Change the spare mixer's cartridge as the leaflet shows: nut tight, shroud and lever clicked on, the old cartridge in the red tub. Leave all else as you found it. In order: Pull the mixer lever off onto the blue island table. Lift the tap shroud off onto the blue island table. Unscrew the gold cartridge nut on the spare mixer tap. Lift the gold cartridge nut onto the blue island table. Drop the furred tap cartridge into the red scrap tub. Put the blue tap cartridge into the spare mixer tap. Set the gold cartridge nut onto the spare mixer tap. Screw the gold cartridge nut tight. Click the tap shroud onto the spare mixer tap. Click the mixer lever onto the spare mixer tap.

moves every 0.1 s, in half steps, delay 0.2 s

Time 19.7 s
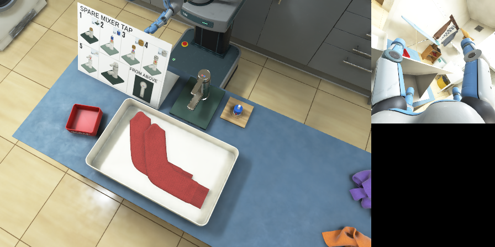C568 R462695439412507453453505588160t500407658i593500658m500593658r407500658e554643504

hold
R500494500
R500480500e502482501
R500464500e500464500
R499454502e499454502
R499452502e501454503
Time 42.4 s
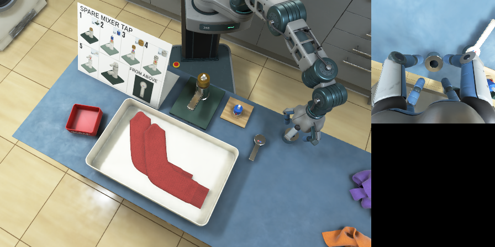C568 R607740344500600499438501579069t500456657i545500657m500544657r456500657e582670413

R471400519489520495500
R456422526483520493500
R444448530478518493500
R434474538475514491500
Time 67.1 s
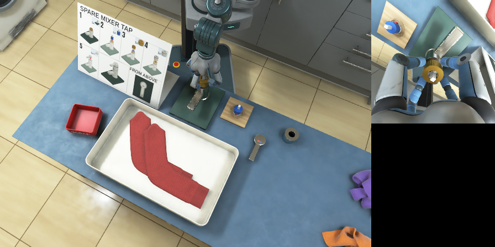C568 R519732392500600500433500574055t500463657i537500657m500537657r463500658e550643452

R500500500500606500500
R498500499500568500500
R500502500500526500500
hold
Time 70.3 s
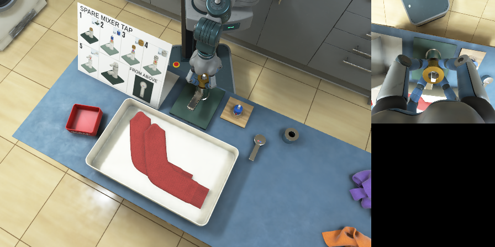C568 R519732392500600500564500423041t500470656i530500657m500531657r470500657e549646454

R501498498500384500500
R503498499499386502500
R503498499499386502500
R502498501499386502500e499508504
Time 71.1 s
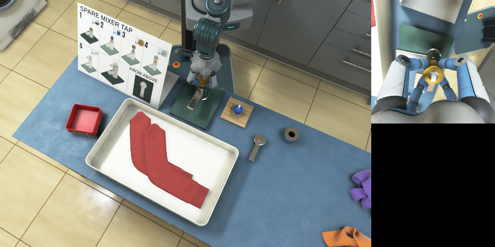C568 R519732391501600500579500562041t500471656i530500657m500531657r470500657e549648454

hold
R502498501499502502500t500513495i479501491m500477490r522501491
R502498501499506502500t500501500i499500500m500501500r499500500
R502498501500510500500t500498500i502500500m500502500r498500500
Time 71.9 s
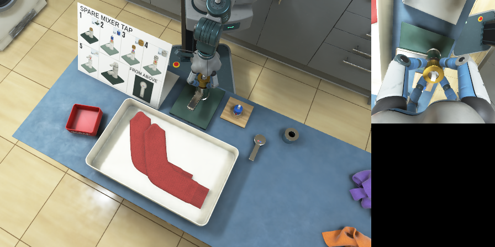C568 R519732391500600500588500547049t500466656i535500657m500535658r466500657e549648455

R500500500500616500500t500498500i501500500r498500500
R499500502500614500500t500498501i502500500
R498500499500614500500t500498501
R500500500501614498500r499500500e500498500
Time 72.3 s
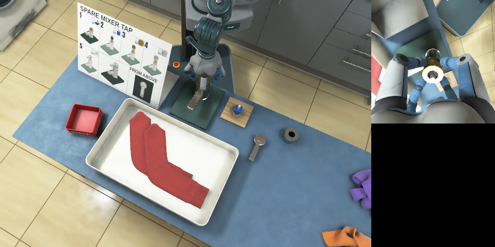C568 R519732392500600500595500468053t500464657i536500657m500537658r464500657e550647454

R500500500501614498500
R499500502500614500500
R498500499500614500500
R500498500498614499500e499496502
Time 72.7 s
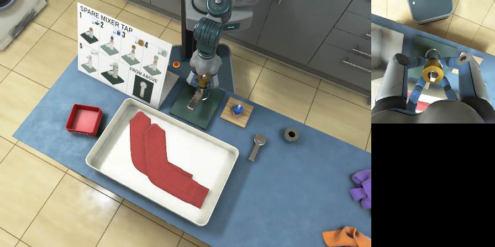C568 R519732392500600500530500405054t500463657i537500657m500537658r463500657e550646453

R500500500498614499500
R500500500500616500500
R500500500500616500500e499500497
R500500500500614500500
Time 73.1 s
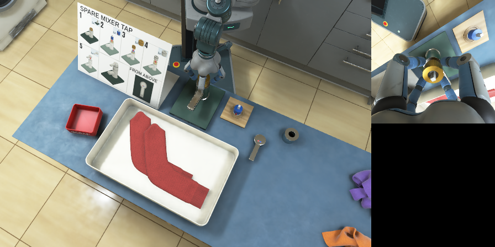C568 R519732391500600500449500414054t500463657i537500657m500537658r463500657e550645453

R499500502498614499500
R498500499498614499500
R500500500500614500500
R500498500500614500500e502500501
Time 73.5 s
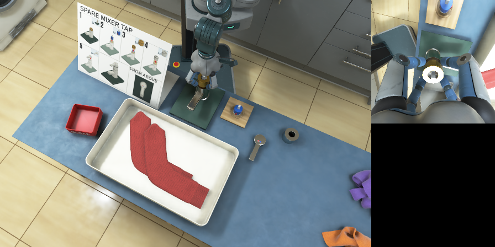C568 R519732391500600500405500469054t500463657i537500657m500537658r463500657e550644453

R500500500500614500500
R500500500498614499500
R500500500498614499500
R500498500500614500500
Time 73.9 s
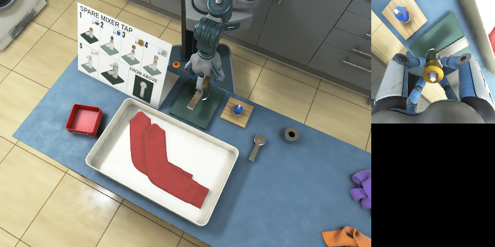C568 R519732391500600500419500559054t500463657i537500657m500537658r463500657e550643453

R500500500501614498500e498502499
R500500500500614500500
R499500502500606500500
R500500500500568500500
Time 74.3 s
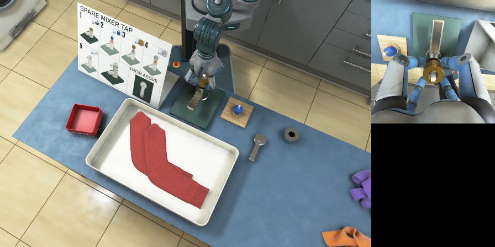C568 R519732392500600500478500598054t500463657i537500657m500537658r463500657e550643452

R499500497500526500500
R500500500
hold
hold
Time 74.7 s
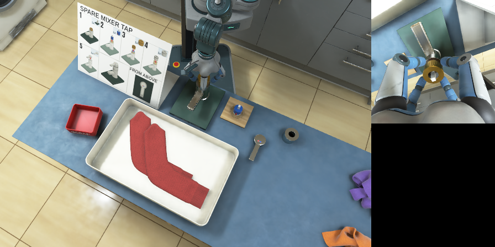C568 R519732391500600500509500600054t500463657i537500657m500537658r463500657e550642452

R500500500500498500500t500505500i496500500m500495500r505500500
R500500500500494500500
R500500500500490500500t500505500i496500500m500495500
R500500500500482500500t500505500i496500500m500495500r505500500
R500500500500448500500t500501500i496500500m500500499r505500500
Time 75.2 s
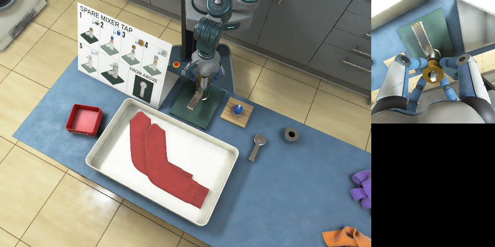C568 R519732392500600500505500600046t500468658i534500657m500533658r467500657e550642452

R500500500500410500500i496500500m500500499r499500500e499506504
R499498502500390500500t500511495i486500494m500483493r515500494
R499498502500386500500t500522490i471500485m500467484r531500484
R500500500500386500500t500530484i460500475m500458475r542500474
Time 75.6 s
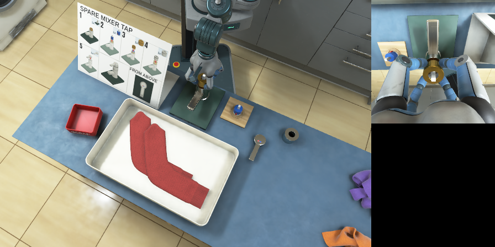C568 R519732392500600500452500588044t500469657i531500657m500532657r468500658e550643452

R500498500500386500500i461500476r541500475e501504503
R500498500500384500500t500528486m500459476
R500498500500384500500
R500498500500386500500e499506504
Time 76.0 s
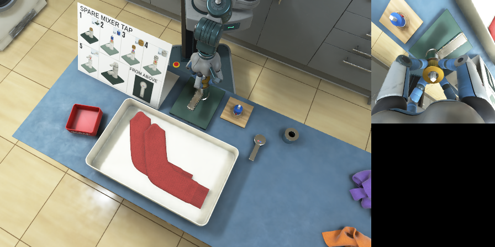C568 R519732392500600500403500523040t500470656i530500657m500530657r470500657e550643453

R500498500500386500500
R498498499500386500500
R498498499501386498500
R498498499501386498500e496508502
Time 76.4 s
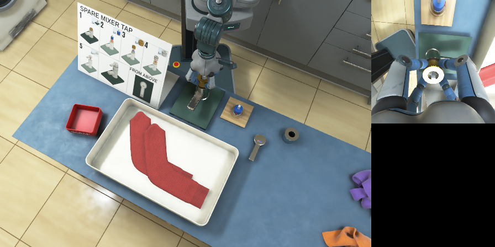C568 R519732392499600500417499444040t500470657i530500657m500530657r470500657e550644453

R500498500500384500500
R500498500500384500500
R500498500500386500500
R500498500500386500500e498510503
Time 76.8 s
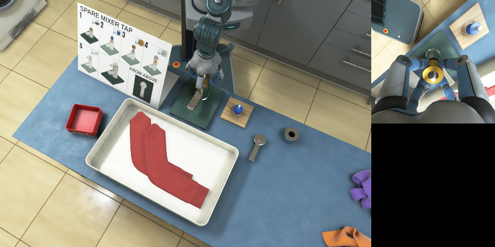C568 R519732392500600500487500401040t500470657i530500657m500530657r470500657e550645454

R500498500500386500500
R500498500502384501500
R501498498502386501500
R500498500500386500500
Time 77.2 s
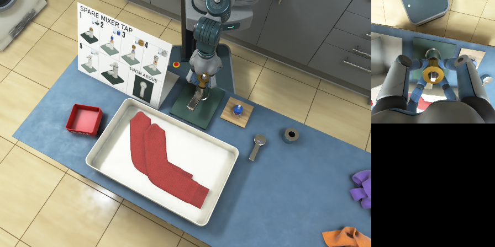C568 R519732392500600500564500424040t500470657i530500657m500530657r470500657e550646454

R500498500500386500500e499506504
R500498500499384502500
R500498500499384502500
R500498500500386500500
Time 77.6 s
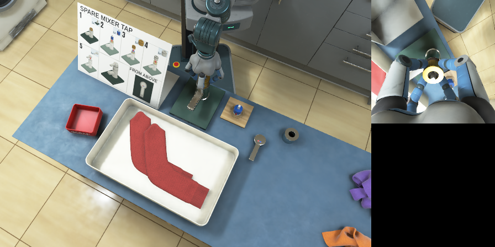C568 R519732392500600500600500496040t500470657i530500657m500530657r470500657e549647454

R501498498500394500500e497510501
R500496500500432500500
R500492500
hold
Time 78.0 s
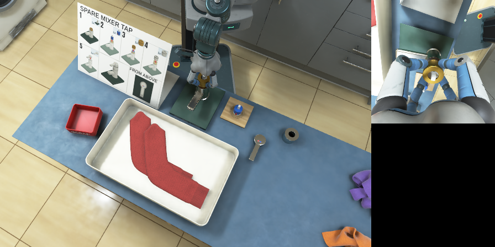C568 R519731392500600500579500562040t500470657i530500657m500530657r470500657e549648455

hold
hold
R500476500
R503452499
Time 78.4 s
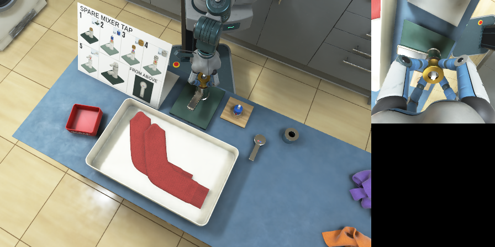C568 R519730391500600500578500563040t500470657i530500657m500530657r470500657e549648455

R514438497494508498500
R528442490483520496500
R554454481471538490500
R580468474462554482500
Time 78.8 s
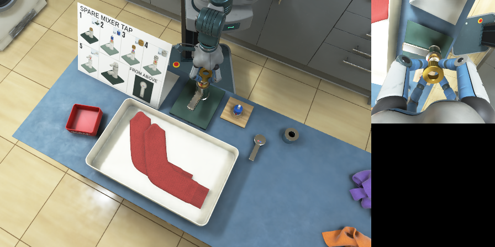C568 R522720390501600494582502558040t500470656i530500657m500530657r470500657e551644459

R598484469458562472500
R603496465461566469500
R605504462472566467500
R606504460485564466500
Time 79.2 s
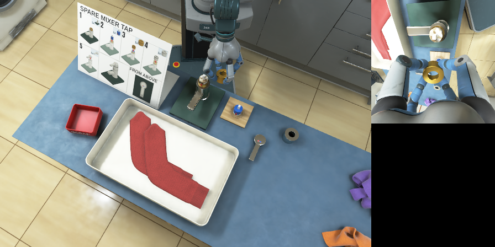C568 R541716383508593465598499518040t500470656i530500657m500530657r470500657e557637472

R604504459501564469500
R605504458517564475500
R607502456532564481500
R605504455543566486500
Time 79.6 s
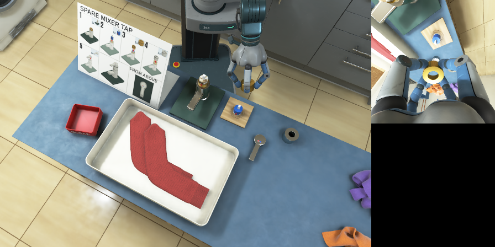C568 R563716374509591460593479471040t500470656i530500657m500530657r470500657e564638469

R594516457546568492500
R582532464542570495500t500527487i461499476m499460477r540499475
R564558473534576496500
R547582481524580499500e528560422
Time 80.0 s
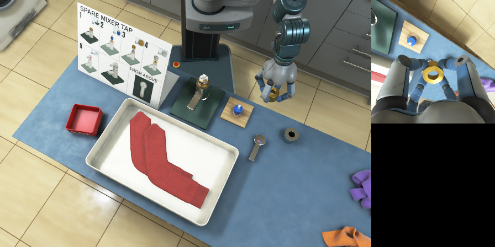C568 R582720366502599488566489425040t500470657i530500657m500530657r470500657e573647445

R528600487514578500500e520562448
R513608494506574499500
R503608499499570497500
R500604500498566499500
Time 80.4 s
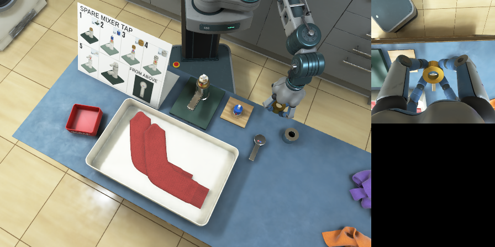C568 R589740363499600501515501401040t500470657i530500657m500530657r470500657e578659432

R500588500498554499500
R500568500498540499500
R497544501498522499500
R497528501498508499500
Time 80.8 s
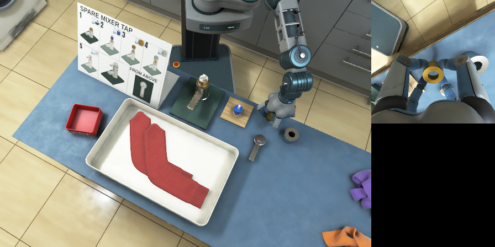C568 R590759363500600501475501403040t500470657i530500657m500530657r470500657e578666429

R499514502
hold
hold
hold
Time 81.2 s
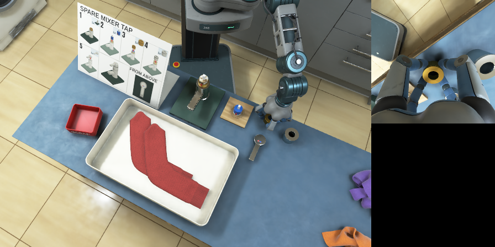C568 R589763363500600500471500404040t500470657i530500657m500530657r470500657e578668428

Rt500521491i469499483m499469484r532499483
Rt500507498i489500496m500489496r512500496
R500496500t500499500i501500500m500501500r499500500
R500492500500502500500t500497500i503500500m500503500r497500500
R500474500500512500500t500495500i505500500m500505500r495500500
R500450500500524500500t500491500i509500500m500509500r491500500e499486512
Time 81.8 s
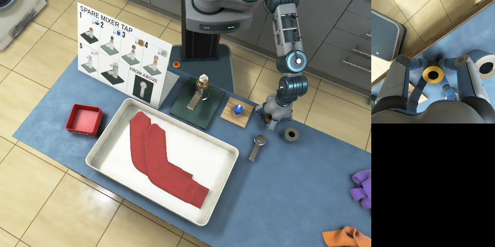C568 R589762363500600500471500404045t500468657i532500657m500533657r467500657e578667428

R500424500500540500500
R499404502500552500500i505500500m500505500r495500500
R496394499498560499500
R492394502498562499500
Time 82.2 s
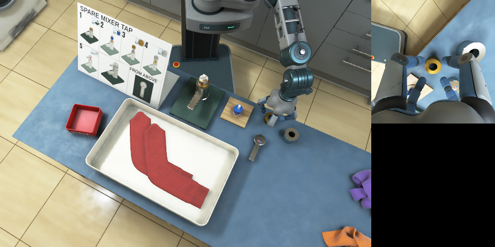C568 R589747363500600499447500415062t500459657i540500657m500541657r459500657e578662432

R486394507495566497500
R477398509492568494500e483458544
R464410517485568490500e477456557
R452426521480566487500e471456572
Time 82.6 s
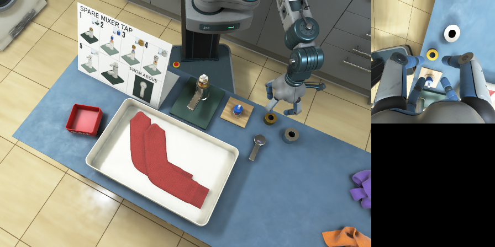C568 R587725364501600494414498450063t500459657i541500657m500541657r459500657e575652439

R438452528472562484500
R426476532467556481500
R411492539468554476500
R402498543472554474500
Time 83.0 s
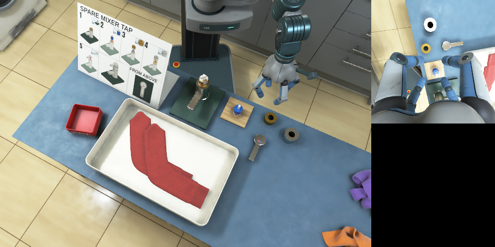C568 R574714369506596474400504493063t500459657i541500657m500541657r459500657e569642458

R397502542482554473500
R398502540493552474500
R400504539510552478500
R398504538524554482500e473500489
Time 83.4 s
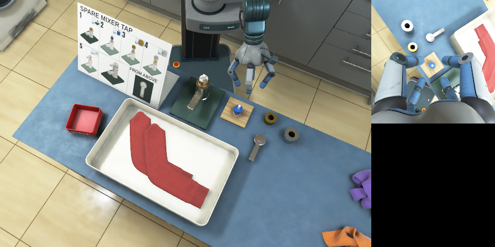C568 R554714378510590457408524529063t500459657i541500657m500541657r459500657e561636473

R399502536537554488500e472508462
R400502534548556493500e473514439
R408508530550556497500
R418518525545554501500
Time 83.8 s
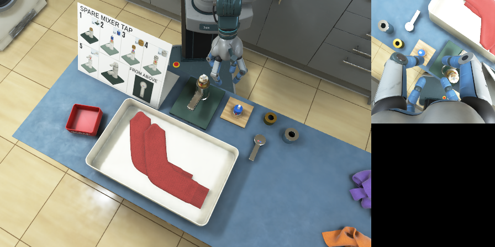C568 R533714386505597475430521568063t500459657i541500657m500541657r459500657e555637467

R443528520534546503500
R468538512521540502500
R488550504511532502500
R496556499503526502500
